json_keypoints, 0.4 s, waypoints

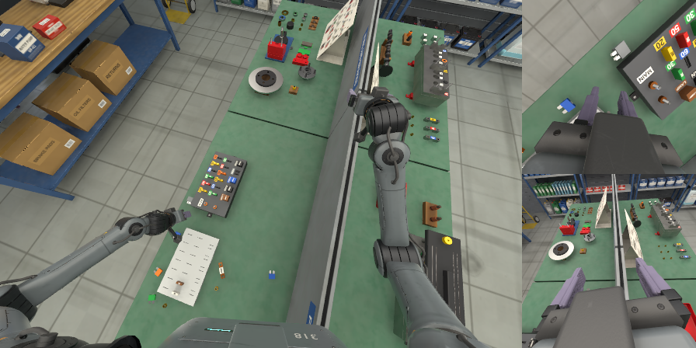R 684 -315 511, 85 -19 -49, -16 -98 9, 94. L 327 376 83, 28 -8 -96, 39 -90 19, 37. Base. Camera 216 3 974, 36 2 -93, 6 -100 0
{"right": {"points": [581.5, -292.2, 570.2, 692.8, -258.5, 506.1, 674.5, -370.5, 516.8]}, "left": {"points": [292.7, 385.6, 198.0, 337.8, 350.3, 88.8, 315.9, 401.6, 78.0]}, "base": [0.0, 0.0, 0.000]}

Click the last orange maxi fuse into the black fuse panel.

{"right": {"points": [581.5, -292.0, 570.1, 692.9, -258.4, 506.0, 674.5, -370.4, 516.8]}, "left": {"points": [171.8, 434.1, 189.3, 207.2, 409.3, 73.8, 167.8, 449.7, 67.1]}, "base": [-0.1, 0.1, 0.000]}
